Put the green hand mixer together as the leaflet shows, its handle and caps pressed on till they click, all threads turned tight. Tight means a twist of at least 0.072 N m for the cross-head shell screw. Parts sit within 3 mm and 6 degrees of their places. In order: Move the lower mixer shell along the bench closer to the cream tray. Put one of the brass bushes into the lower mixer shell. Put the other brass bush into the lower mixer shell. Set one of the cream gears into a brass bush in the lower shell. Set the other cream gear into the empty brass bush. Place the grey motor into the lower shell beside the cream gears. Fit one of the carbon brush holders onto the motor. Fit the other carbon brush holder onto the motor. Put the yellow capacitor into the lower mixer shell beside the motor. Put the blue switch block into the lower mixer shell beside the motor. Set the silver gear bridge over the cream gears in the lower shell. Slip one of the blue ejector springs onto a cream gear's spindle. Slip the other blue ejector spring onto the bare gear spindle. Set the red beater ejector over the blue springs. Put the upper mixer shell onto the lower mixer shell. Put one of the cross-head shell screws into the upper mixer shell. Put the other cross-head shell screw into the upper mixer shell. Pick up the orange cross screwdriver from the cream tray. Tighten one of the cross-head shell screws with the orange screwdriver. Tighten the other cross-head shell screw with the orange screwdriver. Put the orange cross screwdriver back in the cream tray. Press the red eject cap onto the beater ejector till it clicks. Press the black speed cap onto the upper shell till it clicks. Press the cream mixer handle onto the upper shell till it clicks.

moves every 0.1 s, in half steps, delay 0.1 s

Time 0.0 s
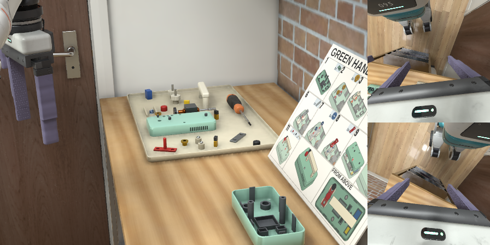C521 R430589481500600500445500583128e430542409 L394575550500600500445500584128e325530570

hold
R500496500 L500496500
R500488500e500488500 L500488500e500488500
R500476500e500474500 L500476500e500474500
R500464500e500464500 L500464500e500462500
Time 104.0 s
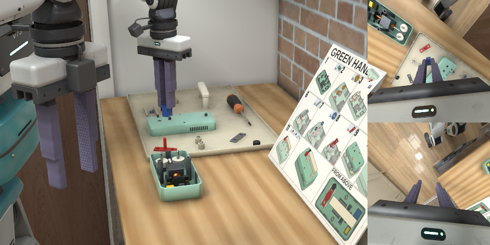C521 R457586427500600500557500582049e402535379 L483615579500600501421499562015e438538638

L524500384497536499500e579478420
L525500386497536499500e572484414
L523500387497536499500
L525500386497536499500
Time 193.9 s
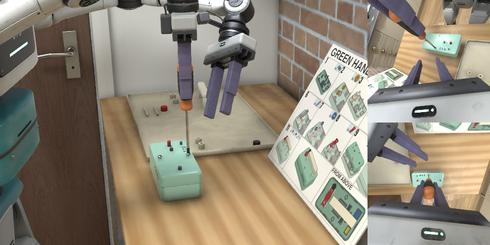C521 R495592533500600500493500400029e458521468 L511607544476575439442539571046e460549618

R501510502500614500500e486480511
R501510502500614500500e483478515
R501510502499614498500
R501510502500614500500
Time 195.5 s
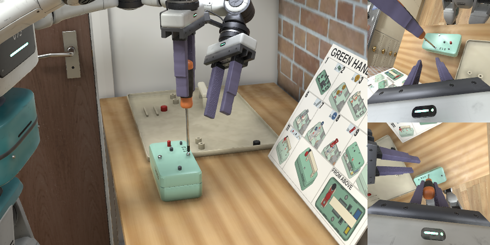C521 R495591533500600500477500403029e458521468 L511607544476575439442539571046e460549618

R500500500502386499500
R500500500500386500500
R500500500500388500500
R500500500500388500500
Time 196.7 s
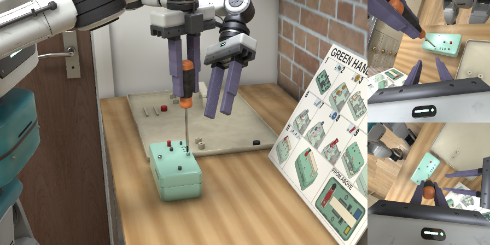C521 R495591533500600500572500569029e463530466 L511607544476575439442539571046e460549618

R499500503500396500500
R499500503500436500500
R500500500499476498500
hold
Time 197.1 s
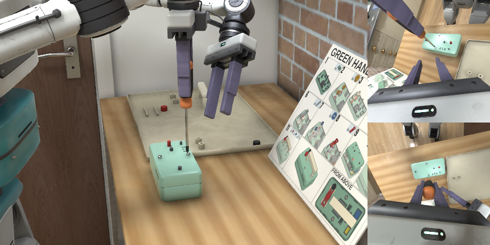C521 R495591533500600500510500599029e463533466 L511607544476575439442539571046e460549618

hold
R500510500
R500518500501508502500
R500514500501548502500e498494496
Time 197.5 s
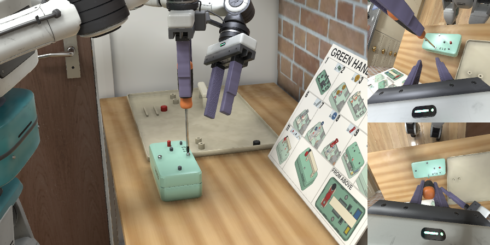C521 R495592534500600500508500600029e463533466 L511607544476575439442539571046e460549618

R499512498500590500500e498490496
R500512500500610500500e496490497
R500512500501614502500e497492499
R500512500501614502500
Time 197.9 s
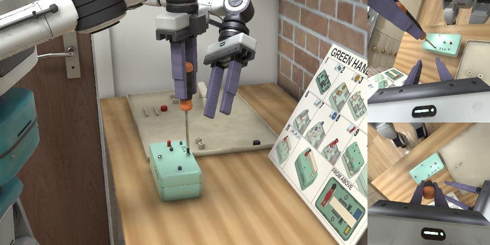C521 R495592533501600500560500580029e463531466 L511607544476575439442539571046e460549618

R500512500500614500500
R500510500500614500500
R500510500500614500500
R500510500500614500500
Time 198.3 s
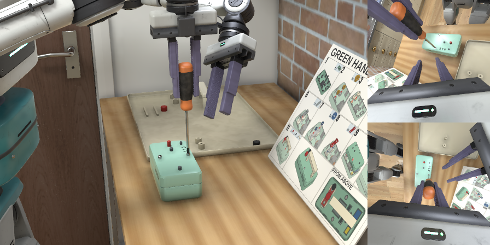C521 R495592533500600500600500508029e462528466 L511607544476575439442539571046e460549618

R500510500500614500500
R500510500500614500500
R500510500500614500500e491482504
R500510500500614500500
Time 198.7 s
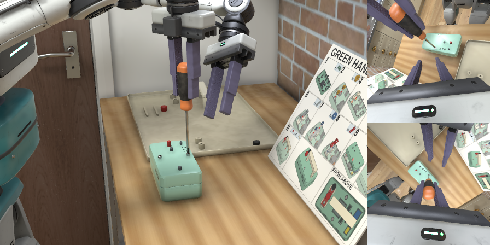C521 R495592533500600500571500430029e461525466 L511607544476575439442539571046e460549618

R499510503500616500500
R499510503500616500500
R501510502500614500500
R501510502500614500500
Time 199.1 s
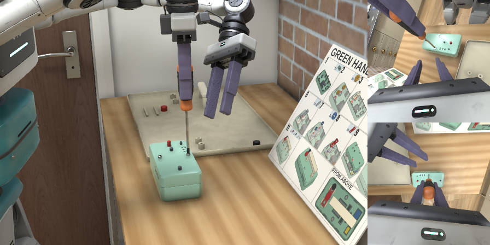C521 R495592533500600500493500400029e458521468 L511607544476575439442539571046e460549618

R501510502500614500500
R500510500500614500500e486480511
R500510500500614500500e485478514
R500510500500614500500
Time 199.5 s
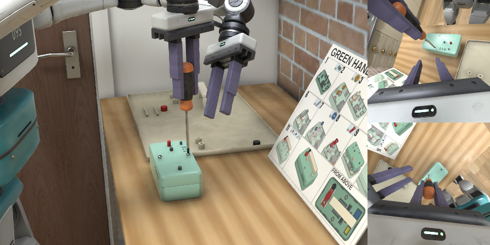C521 R495592533500600500420500440029e456517470 L511607544476575439442539571046e460549618

R501508502500606500500
R501500502498566501500
R500492500498516501500
R499490498500458500500
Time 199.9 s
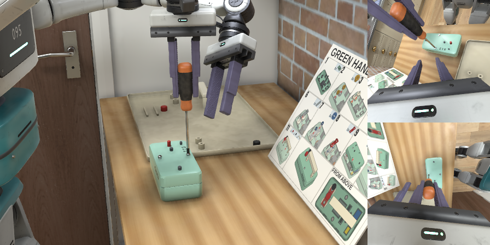C521 R495592534500600500400500505029e453514473 L511607544476575439442539571046e460549618

R499494498502412499500
R500500500500392500500
R500500500500388500500
R500498500500388500500
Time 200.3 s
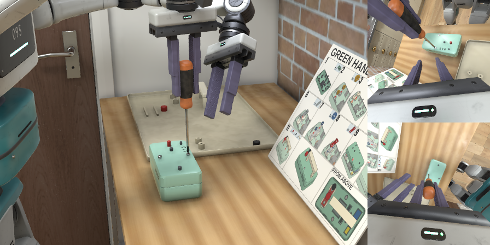C521 R495591533500600500412500453029e455516470 L511607544476575439442539571046e460549618

R500500500500388500500
R500500500500388500500
R500500500500388500500
R500500500500386500500
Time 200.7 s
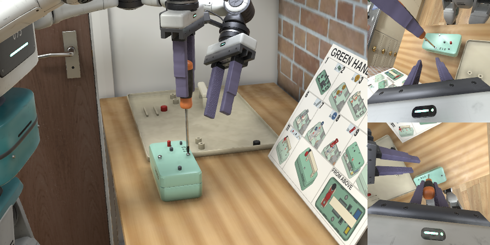C521 R495591533500600500477500403029e458520468 L511607544476575439442539571046e460549618

R500500500500386500500e506512495
R500500500500388500500
R500500500500388500500
R500500500500388500500
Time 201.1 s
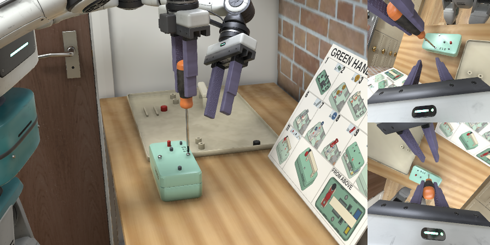C521 R495591533500600500559500419029e460524467 L511607544476575439442539571046e460549618

R502500499500388500500
R500500500500386500500
R500500500500386500500
R500500500500388500500
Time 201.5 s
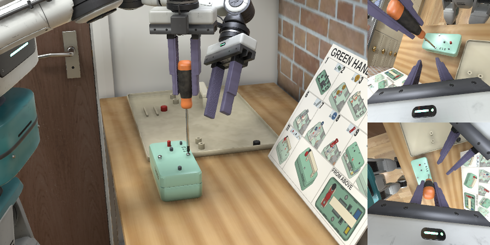C521 R495591533500600500600500491029e462528466 L511607544476575439442539571046e460549618

R500500500500388500500
R500500500498388501500
R500500500498386501500
R501500502500386500500
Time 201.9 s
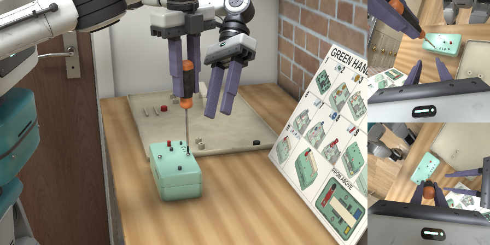C521 R495591533500600500572500569029e463531466 L511607544476575439442539571046e460549618

R498500501500394500500e501506497
R500500500500436500500
R500498500500478500500
hold
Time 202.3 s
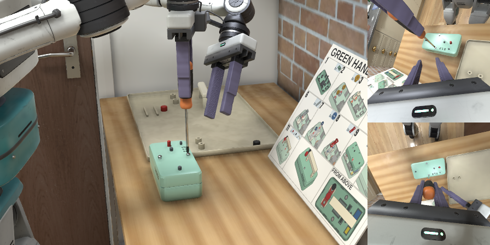C521 R495591533500600500510500600029e463533466 L511607544476575439442539571046e460549618

hold
R500510500500500500500
R500518500500508500500
R500514500500548500500
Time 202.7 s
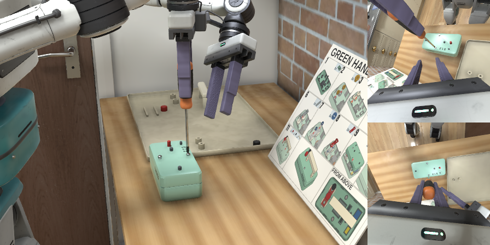C521 R495592533500600500508500600029e464533466 L511607544476575439442539571046e460549618

R500510500500590500500
R500510500500608500500
R500510500500608500500
R500510500500584500500
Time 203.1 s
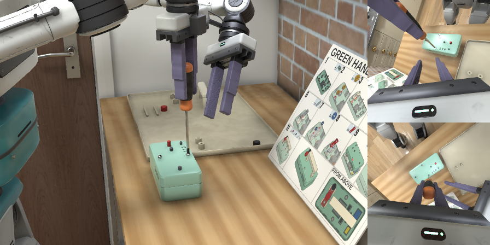C521 R495592533500600500559500580029e463532466 L511607544476575439442539571046e460549618

R500510500500554500500
R502510499500540500500
R502510499500538500500e497494499
R500510500500538500500e497492499
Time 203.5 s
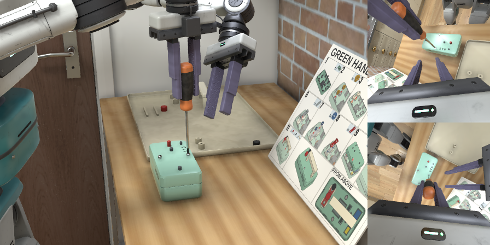C521 R495592533500600500590500544029e463531466 L511607544476575439442539571046e460549618

R500510500500544500500
R500510500500570500500
R500510500500598500500
R500510500500612500500
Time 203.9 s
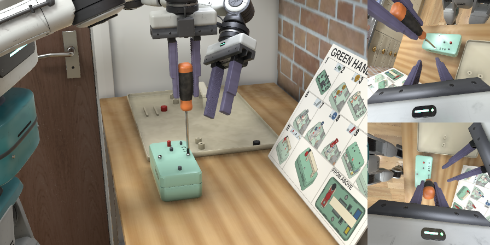C521 R495592533500600500600500506029e462529466 L511607544476575439442539571046e460549618

R500510500500614500500
R500510500500614500500
R500510500500614500500e492484506
R500510500500614500500e490480507
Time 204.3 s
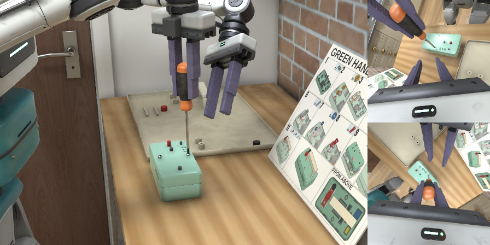C521 R495592533500600500571500430029e461526466 L511607544476575439442539571046e460549618

R501510502500614500500
R501510502500614500500
R501510502500614500500
R501510502500614500500
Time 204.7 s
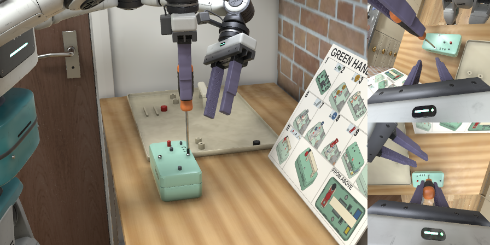C521 R495592533500600500493500400029e459522468 L511607544476575439442539571046e460549618

R501510502500614500500
R500510500500614500500
R500510500500614500500
R501510502500614500500
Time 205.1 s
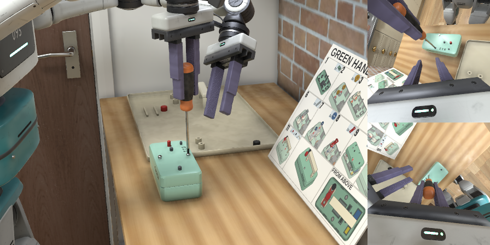C521 R495592533500600500420500439029e456518469 L511607544476575439442539571046e460549618

R501508502498608501500e483480519
R501500502500568500500
R500492500500516500500
R500490500500456500500
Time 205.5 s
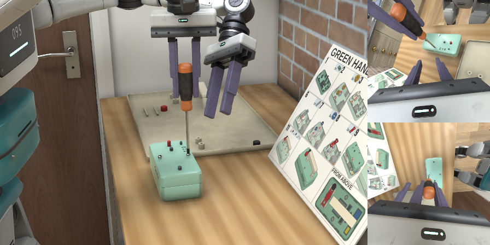C521 R495592533500600500400500506029e453514472 L511607544476575439442539571046e460549618

R500494500500412500500
R500498500500392500500
R500500500500388500500
R500500500500388500500
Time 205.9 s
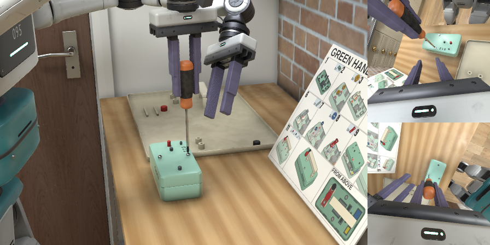C521 R495591533500600500412500453029e455517470 L511607544476575439442539571046e460549618

R499500498500388500500
R500500500500388500500
R500500500500388500500
R500500500500386500500
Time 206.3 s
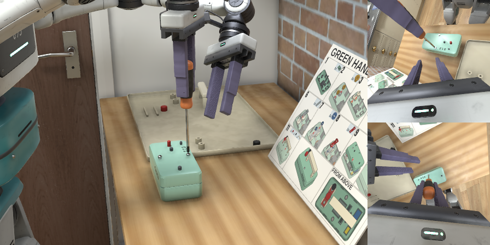C521 R495591533500600500477500403029e458521468 L511607544476575439442539571046e460549618

R500500500500386500500
R500500500500388500500
R500500500500388500500
R500500500500388500500
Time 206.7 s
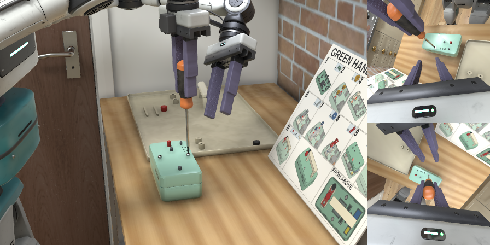C521 R495591533500600500558500419029e460525467 L511607544476575439442539571046e460549618

R500500500500388500500e505512496
R500500500500386500500
R500500500500386500500
R500500500500388500500
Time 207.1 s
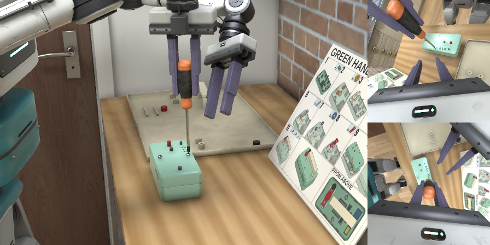C521 R495591533501600500600499491029e462528466 L511607544476575439442539571046e460549618

R500500500500388500500
R500500500498386501500
R500500500498386501500
R501500502500388500500
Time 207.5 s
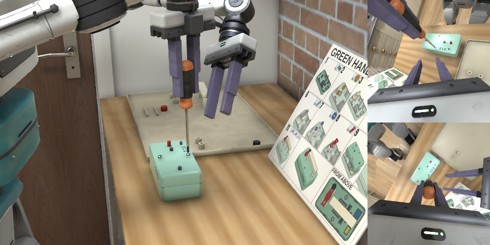C521 R495591533500600500572500570029e463531466 L511607544476575439442539571046e460549618

R500500500500396500500
R500500500500434500500
hold
hold
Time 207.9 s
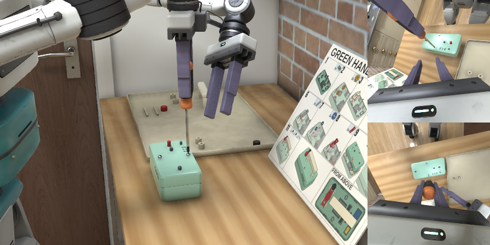C521 R495591533500600500510500600029e464534466 L511607544476575439442539571046e460549618

R500500500500500500500
hold
hold
R500508500
R500518500500508500500e501500497
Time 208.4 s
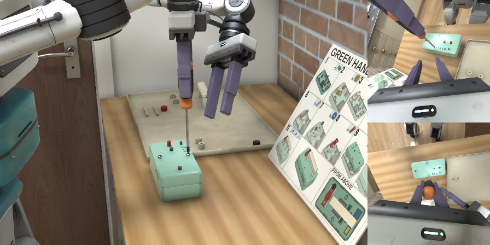C521 R495591534500600500508500600029e464534466 L511607544476575439442539571046e460549618

R499514498500546500500
R500510500500588500500
R500510500500610500500
R500510500500614500500
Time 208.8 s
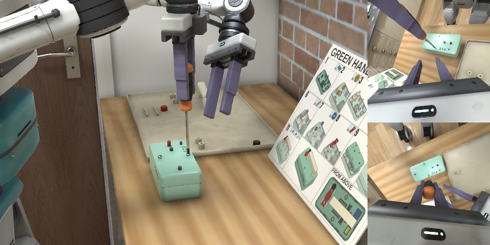C521 R495592533500600500541500591029e464532465 L511607544476576439442539571046e460549618

R500510500500614500500
R500510500500614500500
R500510500500614500500
R500510500500614500500e494486501
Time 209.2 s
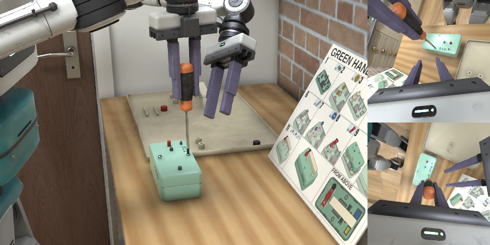C521 R495592533500600500596500529029e463530466 L511607544476575439442539571046e460549618

R500510500500614500500e492484502
R500510500500614500500e495486503
R500510500500614500500e495486503
R500510500500614500500e493486503
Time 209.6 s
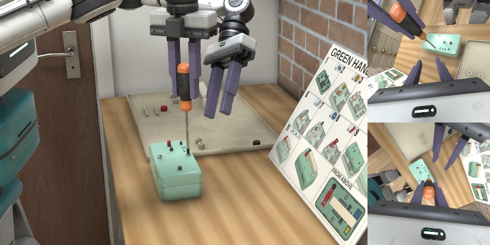C521 R495593533500600500584500446029e461527466 L511607544476575439442539571046e460549618

R500510500500614500500e494486505
R498510501500614500500e494486505
R499510503500614500500e493486508
R499510503500614500500e489482510
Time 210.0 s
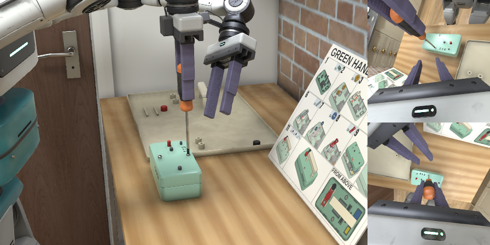C521 R495593533500600500515500401029e460523467 L511607544476575439442539571046e460549618

R501510502500614500500
R501510502500614500500
R501510502500614500500
R501510502500614500500
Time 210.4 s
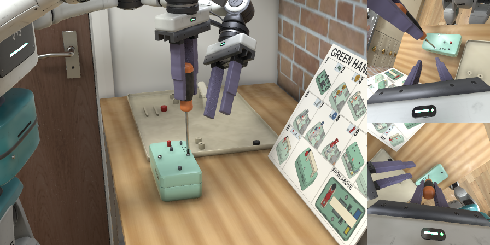C521 R495593533500600500435500424029e457519469 L511607544476575439442539571046e460549618

R500510500500614500500
R500508500500606500500
R500500500500566500500
R501492502500516500500
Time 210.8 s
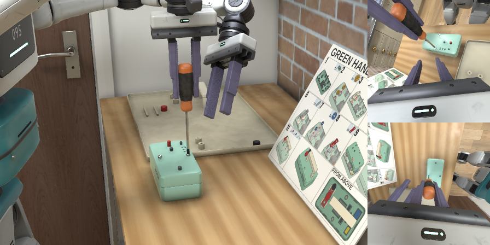C521 R495593533500600500400500497029e454515471 L511607544476575439442539571046e460549618

R500490500500462500500
R498494501499420498500
R500498500500400500500
R500498500500396500500
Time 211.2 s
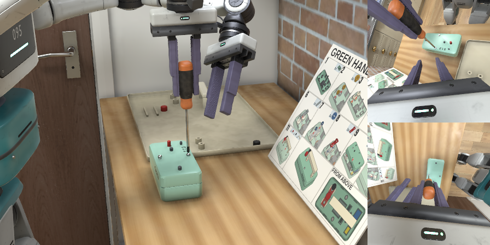C521 R495591534500600500403500476029e455516470 L511607544476575439442539571046e460549618

R502500499500398500500
R500500500500398500500
R500500500500396500500
R500500500499396498500
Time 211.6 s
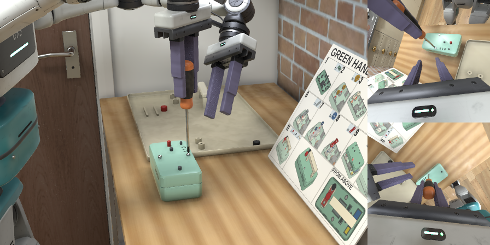C521 R495591533500600500448500415029e458520468 L511607544476575439442539571046e460549618

R499500498500398500500
R499500498500398500500e506510495
R502500499500396500500
R500500500500396500500
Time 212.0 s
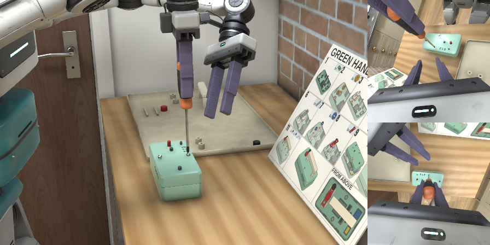C521 R495591533500600500524500403029e460523467 L511607544476575439442539571046e460549618

R500500500500398500500
R500500500500396500500
R500500500500396500500
R500500500500404500500
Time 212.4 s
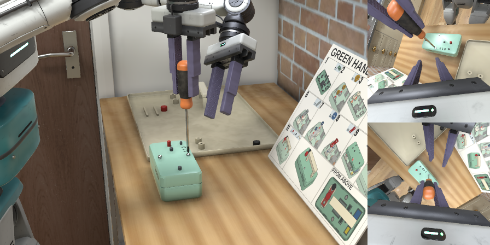C521 R495591533500600500586500448029e461527466 L511607544476575439442539571046e460549618

R500500500500440500500
hold
hold
R500500500500500500500
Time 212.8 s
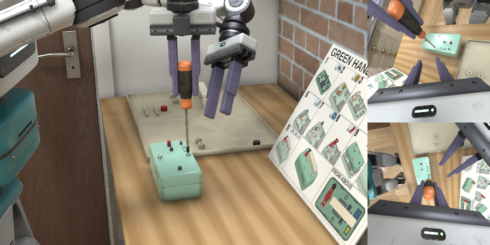C521 R495591533500600500600500492029e462529466 L511607544476575439442539571046e460549618

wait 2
R500510500
R500518500500504500500
R500514500500532500500
R500510500500564500500
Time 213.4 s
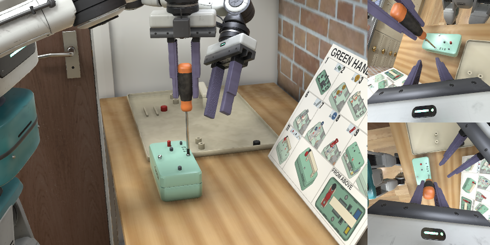C521 R495593533500600500600500491029e462529466 L511607544476575439442539571046e460549618

R500510500498578501500
R500510500498578501500e494488505
R500510500500578500500e495486503
R500510500500576500500
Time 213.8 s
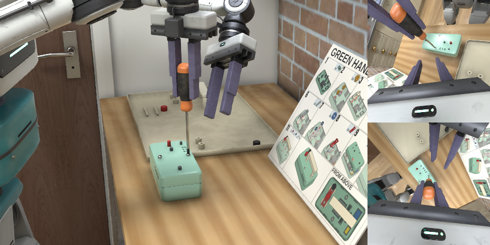C521 R495593533500600500582500442029e461527466 L511607544476575439442539571046e460549618

R500510500500576500500
R500510500498572501500
R500510500498554501500
R500510500500536500500
